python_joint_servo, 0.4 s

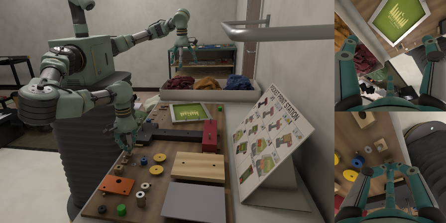R joints 71 67 -93 136 -140 98 95, 323 -293 52, 0 0 -100, -58 81 0, 2, tips 0 -8 146, 8 5 146, -8 5 146. L joints 107 46 -88 102 -120 127 -77, 478 243 301, 0 0 -100, 0 -100 0, 142, tips 0 82 147, 71 -41 147, -71 -41 147. Torso joints 332. Base. Camera 656 -984 521, -21 90 -39, 98 20 -6
right.servo_j([1.247, 1.169, -1.618, 2.376, -2.438, 1.712, 1.664])
right.gripper.move(0.002)
right.move_thumb(0.000, -0.008, 0.146)
right.move_index(0.008, 0.005, 0.146)
right.move_middle(-0.008, 0.005, 0.146)
left.servo_j([1.863, 0.798, -1.532, 1.775, -2.100, 2.208, -1.347])
left.gripper.move(0.142)
left.move_thumb(0.000, 0.082, 0.147)
left.move_index(0.071, -0.041, 0.147)
left.move_middle(-0.071, -0.041, 0.147)
torso.move(0.332)
base.move(0.000, 0.000, 0.000)

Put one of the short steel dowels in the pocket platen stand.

right.servo_j([1.383, 1.026, -1.585, 2.347, -2.347, 1.832, 1.702])
right.gripper.move(0.001)
right.move_thumb(0.000, 0.005, 0.138)
right.move_index(-0.009, -0.005, 0.134)
right.move_middle(0.009, -0.005, 0.135)
left.servo_j([1.863, 0.798, -1.533, 1.773, -2.100, 2.208, -1.348])
